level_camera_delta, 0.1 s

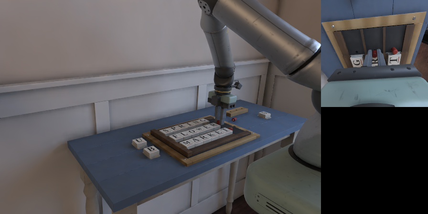R 253 367 936, 0 100 0, 58 0 -82, 14. Base. Camera 1212, 0 31 95, 100 -1 0

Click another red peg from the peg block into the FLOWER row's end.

R501505500500500500486 B500500500
